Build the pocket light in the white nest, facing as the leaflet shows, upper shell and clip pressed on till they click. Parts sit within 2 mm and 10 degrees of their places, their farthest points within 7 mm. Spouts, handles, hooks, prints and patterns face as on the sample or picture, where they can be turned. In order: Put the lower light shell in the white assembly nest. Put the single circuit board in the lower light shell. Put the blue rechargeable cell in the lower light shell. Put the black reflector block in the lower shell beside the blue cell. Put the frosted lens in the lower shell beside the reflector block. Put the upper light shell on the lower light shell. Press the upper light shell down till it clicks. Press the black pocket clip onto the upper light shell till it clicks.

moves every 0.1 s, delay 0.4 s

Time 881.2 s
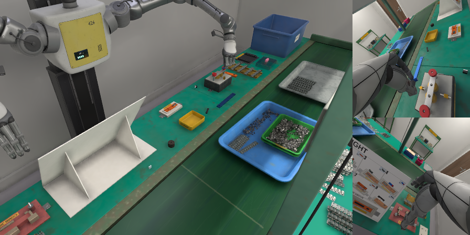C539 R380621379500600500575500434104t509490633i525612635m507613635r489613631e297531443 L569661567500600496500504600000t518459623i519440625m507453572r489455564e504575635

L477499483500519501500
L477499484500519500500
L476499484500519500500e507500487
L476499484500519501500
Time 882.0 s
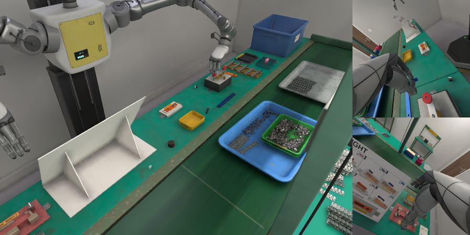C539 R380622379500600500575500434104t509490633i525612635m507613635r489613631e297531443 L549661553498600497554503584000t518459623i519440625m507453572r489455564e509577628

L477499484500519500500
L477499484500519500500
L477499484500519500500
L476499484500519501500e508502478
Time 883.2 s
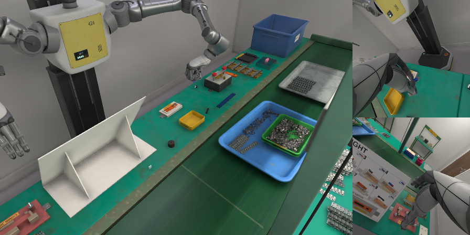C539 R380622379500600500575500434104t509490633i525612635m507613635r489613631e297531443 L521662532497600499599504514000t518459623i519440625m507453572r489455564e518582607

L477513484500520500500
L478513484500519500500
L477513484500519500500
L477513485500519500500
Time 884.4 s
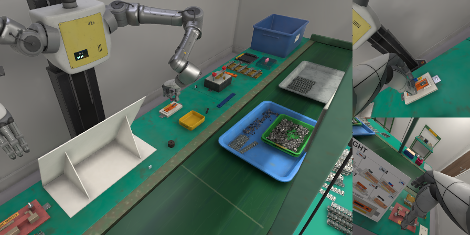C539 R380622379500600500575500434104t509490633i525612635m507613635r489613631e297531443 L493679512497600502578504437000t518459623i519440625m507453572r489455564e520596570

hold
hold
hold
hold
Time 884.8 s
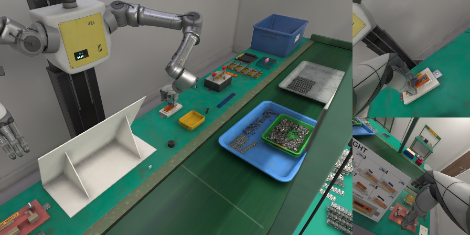C539 R380622379500600500575500434104t509490633i525612635m507613635r489613631e297531443 L491684511497600503575504434000t518459623i519440625m507453572r489455564e519600567

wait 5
L501500502
L501500503
hold
hold
hold
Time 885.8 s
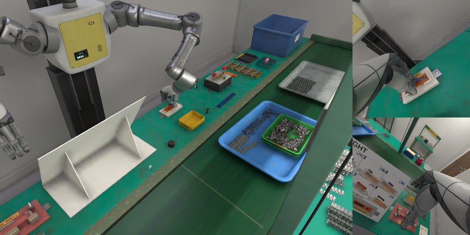C539 R380622379500600500575500434104t509490633i525612635m507613635r489613631e297531443 L491685511497600502575504434000t518459623i519440625m507453572r489455564e519600567

L500500500
L500501500
L500502501
L500502501
L500503501
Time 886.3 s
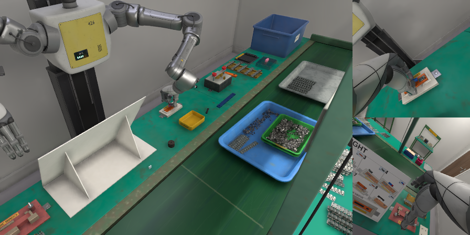C539 R380622379500600500575500434104t509490633i525612635m507613635r489613631e297531443 L491685511497600502575504434000t518459623i519440625m507453572r489455564e519600568

L500503501
L500502501
L500502501t501495498i500504498
Lt500498499i500501499
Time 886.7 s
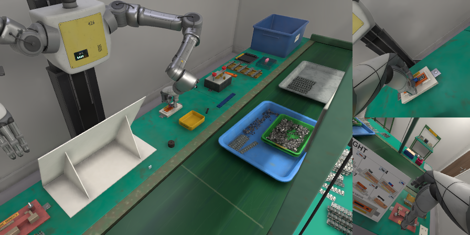C539 R380622379500600500575500434104t509490633i525612635m507613635r489613631e297531443 L492686511497600502575504434000t518459623i519440625m507453572r489455564e519601567

Lt500500499i500499500
Lt500501500
Li500498500
Lt500501500
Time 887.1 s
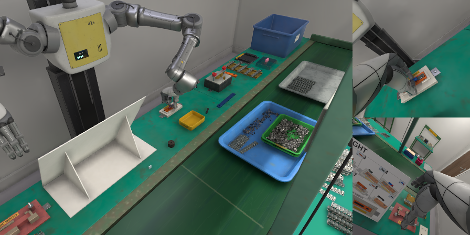C539 R380622379500600500575500434104t509490633i525612635m507613635r489613631e297531443 L492687510497600502575504434000t518460623i519440625m507453572r489455564e519602567

Lt500503500i500496500
Lt499506500i499494500m500500503r500501502
Lt499504500i499494500m500500505r500501505
Lm500500506r500501506
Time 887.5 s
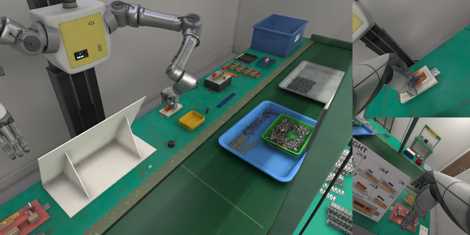C539 R380622379500600500575500434104t509490633i525612635m507613635r489613631e297531443 L492687511497600502575504434000t518461623i519440625m507453572r489455564e519602567

Lt500501499i500500499m499500505
Lt500500499m499500504r500500503
hold
Lt500499500i500501500
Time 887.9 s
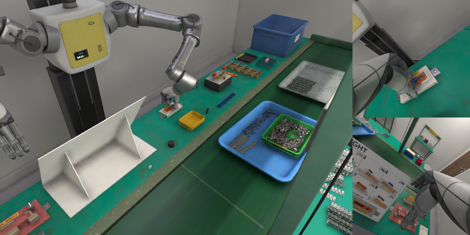C539 R380622379500600500575500434104t509490633i525612635m507613635r489613631e297531443 L492687511497600502575504434006t517465623i519433624m507453575r489456567e519602567

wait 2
L500497501
L500495501
L500494501
L500495502
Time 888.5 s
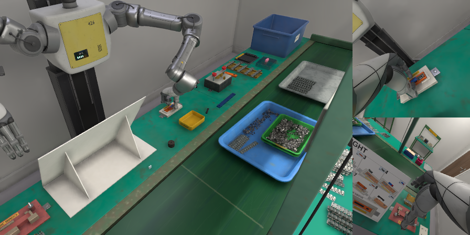C539 R380622379500600500575500434104t509490633i525612635m507613635r489613631e297531443 L492687511497600502575504434005t517465622i519434624m506453580r489456571e519602567

L500496502
hold
hold
Lt500499500i500502500
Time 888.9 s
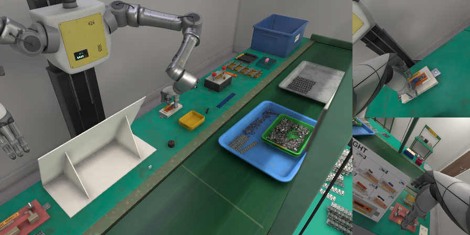C539 R380622379500600500575500434104t509490633i525612635m507613635r489613631e297531443 L492686511497600502575504434005t517464622i519434624m506453580r489456571e519601567

Lt501496500i500505500
hold
Lt501496500i501505500
Lt501496500i501505500
Lt501496500i501505500
Lt501496500i500505499
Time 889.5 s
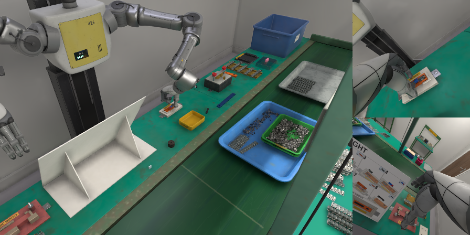C539 R380622379500600500575500434104t509490633i525612635m507613635r489613631e297531443 L492685511497600502575504434003t517463622i519435624m506453580r489456571e519600568

Lt501496500i500504499
Lt500495498i500506497m500500499
L499500499t501488495i502513493m500500497r500500497
L498500497t501493497i502508496m500500496
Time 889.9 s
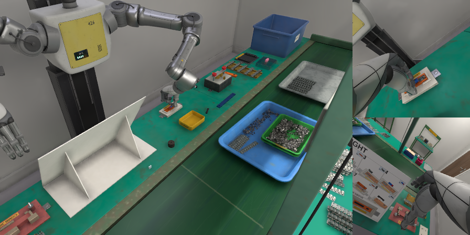C539 R380622379500600500575500434104t509490633i525612635m507613635r489613631e297531443 L492685511497600502575504434000t518458622i520441624m506453580r489456571e519600568

L498501497t500498500i500503499r500500497
L498501498t500499500i497501499m501500497r500500497
L499503499m501500497r500500497
L499504500m500500497r500499497
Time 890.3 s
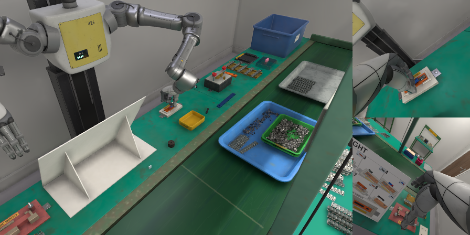C539 R380622379500600500575500434104t509490633i525612635m507613635r489613631e297531443 L491685510497600502575504434000t519455622i522445623m506453578r489456570e519601567

L500505501
L500505501t501496498i501505498m500500501r500500501
Lt501496499m500500502
hold
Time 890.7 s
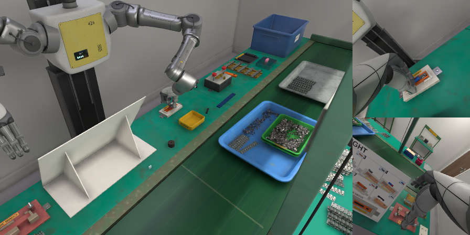C539 R380622379500600500575500434104t509490633i525612635m507613635r489613631e297531443 L491686509497600502575504434000t519456622i520443623m507453574r489456566e519601566

L501504502t500496500i500507498m500500502r500500501
hold
hold
hold
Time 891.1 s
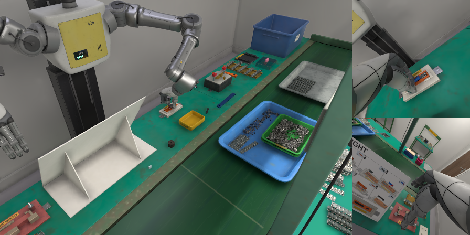C539 R379622379500600500575500434104t509490633i525612635m507613635r489613631e297531443 L491687509497600502575504434000t519455621i520442624m507453574r489456566e519602565

hold
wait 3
L500504501
L499504500
hold
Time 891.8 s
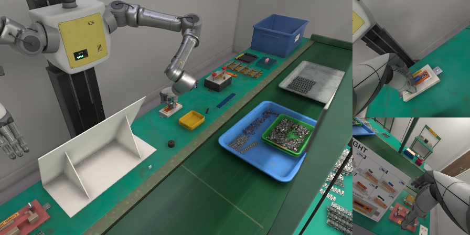C539 R379622379500600500575500434104t509490633i525612635m507613635r489613631e297531443 L491687509497600502575504434000t519455621i519443624m507453576r489456567e519602565

L499503500t500497499r500500501
Lt500496499i502508496
Lt500495499i502509495m500500499r500500499
Lr500500499
Lt500494499i501510495
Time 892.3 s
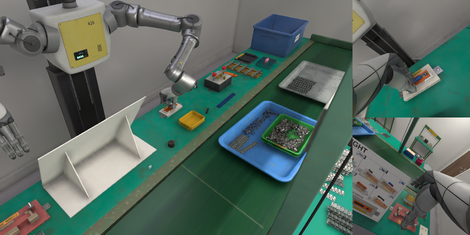C539 R380622379500600500575500434104t509490633i525612635m507613635r489613631e297531443 L490687508497600503575504434000t519454621i519442625m507453576r489456567e519602565

Lt500493498i501511494m500500499r500500499
Lt500492498i502511494
Lt500492497i502512493m500500499
Lt501491497i503513493m500500499r500500499
L501501501t501490496m500499498
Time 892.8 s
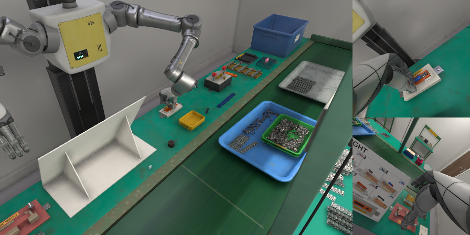C539 R379622379500600500575500434104t509490633i525612635m507613635r489613631e297531443 L490687508497600502575504434000t519454621i520442624m507453575r489456566e519602565

L501499501t501490496i503514492r500499499
L502497503t501489496i503515492r500499499
L505494506t501489495i503515491m500500499r500499499e501494502
L507493509t501489496i503514492r500500499e502492506
L508494511t501489495
L509498512t501488495
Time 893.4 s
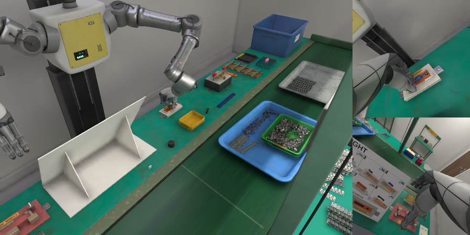C539 R380622379500600500575500434104t509490633i525612635m507613635r489613631e297531443 L490687508497600503575504434000t519453621i519443624m507452572r489455565e519602565

L509500512t501488495i503515491
L507503509t501487494
L503505505t501486494i503516490m500500499r500500499
L500505502t502492497i502511494m500500497r500499497
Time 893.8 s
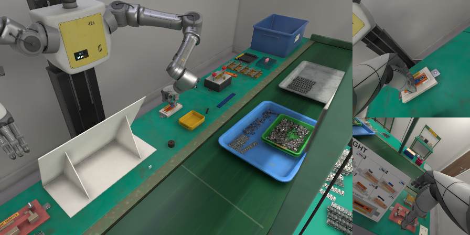C539 R380622379500600500575500434104t509490633i525612635m507613635r489613631e297531443 L493685511497600502575504434000t519454621i519444624m507452572r489455564e519599568

L499503500t500498499i500505497
L498501499t500501500i500502498m500499497
L498500499t500501500m500500501r500500501
L498500499m499500503r500501503
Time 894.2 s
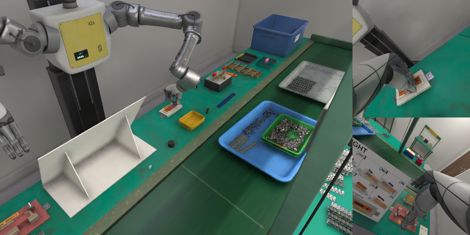C539 R380622379500600500575500434104t509490633i525612635m507613635r489613631e297531443 L496686514497600502575504434000t519454621i520444624m507452571r489455563e520600571

L498500499i500502499m499501504
L498500499r500501503
Lm500500502
L499499500
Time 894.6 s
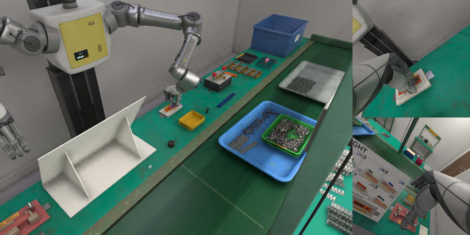C539 R380622379500600500575500434104t509490633i525612635m507613635r489613631e297531443 L495687514497600502575504434000t519456621i520443624m507452568r489454561e520601570

hold
Lm500500501
hold
hold
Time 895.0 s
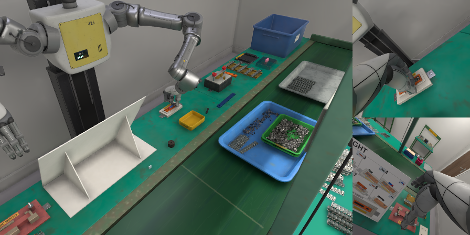C539 R380622379500600500575500434104t509490633i525612635m507613635r489613631e297531443 L495687513497600502575504434000t519456621i520443624m506453572r489455564e519601569

L499498501
L498496501
L497495498
L495495496
L492497493t501496499i501506497r500500501
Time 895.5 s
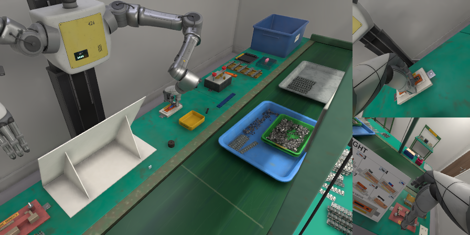C539 R380622379500600500575500434104t509490633i525612635m507613635r489613631e297531443 L494687513497600502575504434000t519456621i520443624m507452573r489455565e519601569

L490499491t502489496i503514492
L491501491499501500500t504481491i504520486m500500498r500500499
L491504491i504519488m500500497r500499497
Lt504481492m500500497
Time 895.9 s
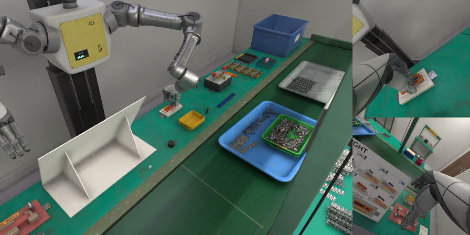C539 R380622379500600500575500434104t509490633i525612635m507613635r489613631e297531443 L494685512497600502575504434000t519455621i520443624m507452573r489455565e519600569

L497505498501500500500m500500497r500499497
Lm500499497r500499498
Lt502480491i504520488
Lt502480491r500499499
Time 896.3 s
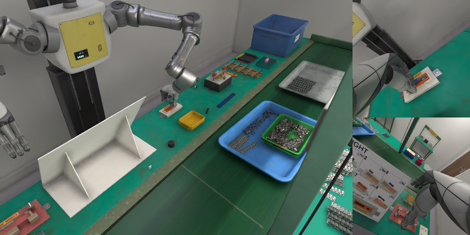C539 R380622379500600500575500434104t509490633i525612635m507613635r489613631e297531443 L491685509497600502574503433000t519455620i520445622m507452571r489455563e519600567

Lt502480491
Lt502479490
Lt503485493i503514490m500499498r499499498
Lt502492496i502508494m500499497
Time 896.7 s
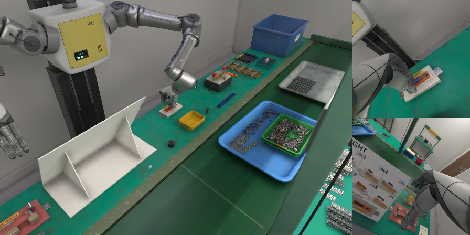C539 R379622379500600500575500434104t509490633i525612635m507613635r489613631e297531443 L491685509497600502574504433000t519455621i520445623m507451568r489453561e519601566

L500500502t500498499i501502498r500499498
L501501502t500501500i500500499m500501500r500500499
L501502502t500502500i500500499m500501504r500501502
L501503502t500501500m500501506r500502504e499500496
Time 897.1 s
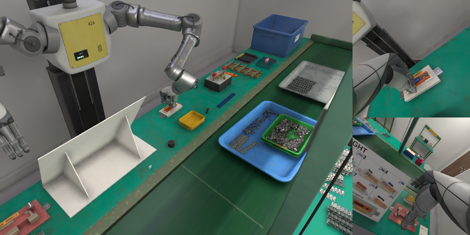C539 R380622379500600500575500434104t509490633i525612635m507613635r489613631e297531443 L491685509497600502574504433000t519455621i520445623m507451567r489452560e519601566

L501504501m500501505r500502505
L500504501t501496499i501504498m500501504r500502504
L499504501t502488495i501512493
L500503501t502492497i501507497m500500497r500499497
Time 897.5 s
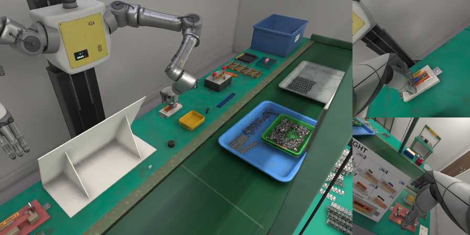C539 R380622379500600500575500434104t509490633i525612635m507613635r489613631e297531443 L491686509497600502574504433000t519457621i520443623m507452568r489453560e519601566

Lt500499500i498500501m500500497r500499497
Lt501493498i498506497m500499497
Lt503484493i501514492m500499500
L499502501t504480490i503518489m500499500
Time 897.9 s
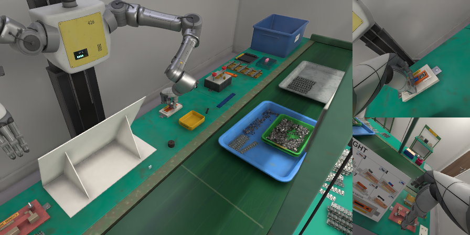C539 R379622379500600500575500434104t509490633i525612635m507613635r489613631e297530443 L491687509497600502574504433000t519455620i523445621m507453572r489455564e519602565

Lt504480491r500499500
L499500501t503485494i503512493m500500501r500500501
L500498501t500499499i500499499m500499504r500501505
L500494501t498510501i498487502m500501505r500500507
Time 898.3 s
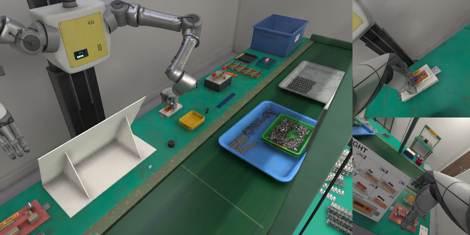C539 R380622379500600500575500434104t509490633i525612635m507613635r489613631e297530443 L491687509497600502574504433000t519456621i520446621m507452569r489454561e519602565

L499488501t498513501i498485502m500501509r500501506
L500483503i498488503r500501505
L502481506t499503501i499497501m500500505r500502504
L507481513500501500500t500502501i500497501
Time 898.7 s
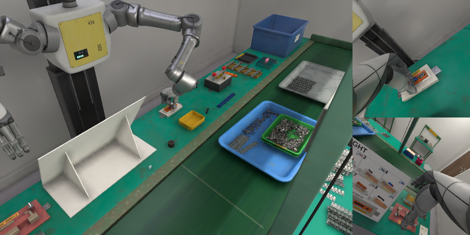C539 R380622379500600500575500434104t509490633i525612635m507613635r489613631e297530443 L491687509497600502574504433000t519456621i520444621m507451571r489455564e519602565

L512483521t500502500m500500501
L518484531500501500500i500497500e504484528
L522486539500502500500e503483533
L525489543500503500500
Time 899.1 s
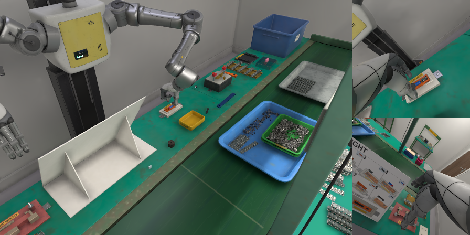C539 R380622379500600500575500434104t509490633i525612635m507613635r489613631e297530443 L492680510497600502574503433009t517467622i518431624m507453579r489456571e519598567

L527493546501503500500i500501500
L527498547501502500500
L527501547501503500500
L527505546e495495532
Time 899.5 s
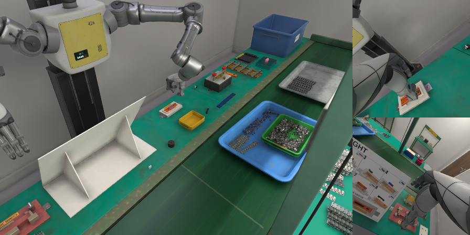C539 R380622379500600500575500434104t509490633i525612635m507613635r489613631e297531443 L500674524497600502573503431013t516469622i518428624m507453580r489457572e521591579

L526508545500502499500e494494530
L524513542500503499500
L521516538
L517516529501502500500
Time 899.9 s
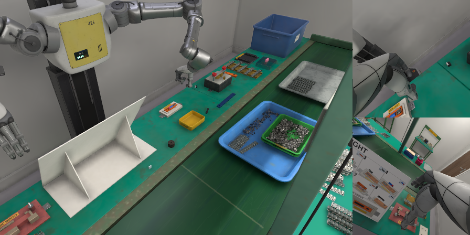C539 R380622379500600500575500434104t509490633i525612635m507613635r489613631e297531443 L512673543497600502570504428012t516469622i518429624m507453580r489457572e520588596

L512514520
L506510511
L501506504
L499502501500500499500
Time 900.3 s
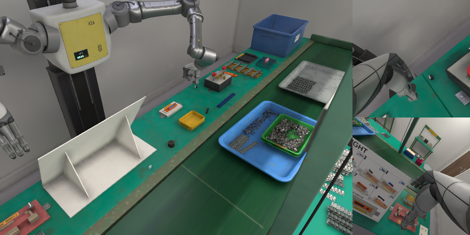C539 R380622379500600500575500434104t509490633i525612635m507613635r489613631e297531443 L522679560497600502568503426012t516469622i518429624m507453580r489457572e518587608

hold
hold
hold
hold
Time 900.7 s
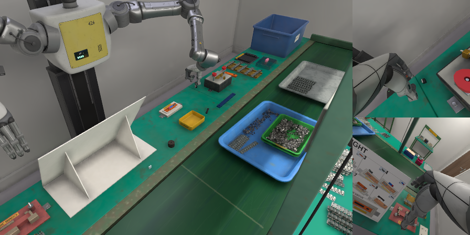C539 R380622379500600500575500434104t509490633i525612635m507613635r489613631e297531443 L524683564497600503567504426012t516469622i518429624m507453580r489457572e517589611

hold
hold
hold
L499500500
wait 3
L502501503500502500500
L505503505500503500500
L507507508500505500500
L508510509500506500500
L507511507500505500500
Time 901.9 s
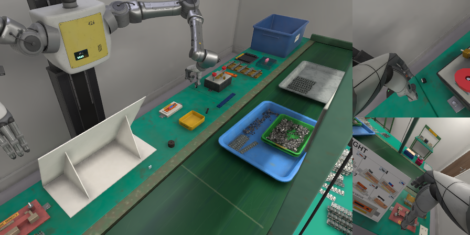C539 R380622379500600500575500434104t509490633i525612635m507613635r489613631e297531443 L524683563498600503567503426012t516469622i518429624m507453580r489457572e517590610

L504511504500503499500
L501511502
L500509501
L500505501
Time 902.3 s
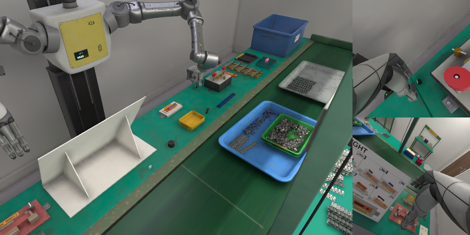C539 R380622379500600500575500434104t509490633i525612635m507613635r489613631e297531443 L527686566497600503562504422012t516470622i518429624m507453580r489457572e517591611

L499503501
hold
L499500500
Lt500499501i500502500
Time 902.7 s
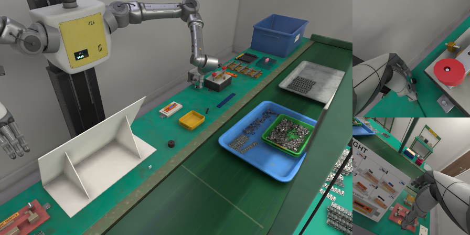C539 R380622379500600500575500434104t509490633i525612635m507613635r489613631e297531443 L529691567498600503560504420012t516470622i518429624m507453580r489457572e517594610

Lt500496501i500505500
Li500505500
Lt501494500i501505500
Lt501494500i501505500
Lt501494500i501505500
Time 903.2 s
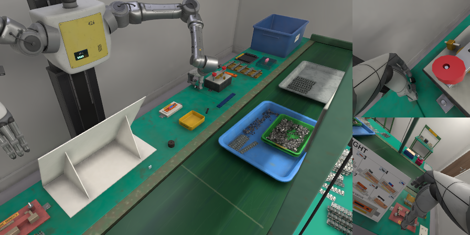C539 R380622379500600500575500434104t509490633i525612635m507613635r489613631e297531443 L529692567498600503560503420012t516469622i518429624m507453580r489457572e517595610

Lt501494500i500505500
Lt500497498i500503498r500500499
Lt500496498i500504497m500500497r500500497
Li501504497
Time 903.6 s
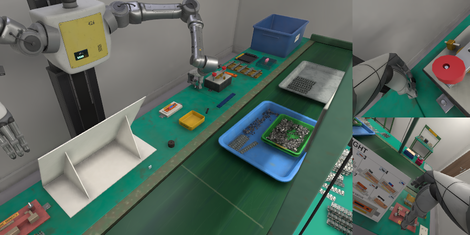C539 R380622379500600500575500434104t509490633i525612635m507613635r489613631e297531443 L529692567498600503560503420004t517465623i519435624m507453580r489457572e517595610

Lm500500496r500500497
Lm500500497r500500497
hold
Lm500500497r500500497
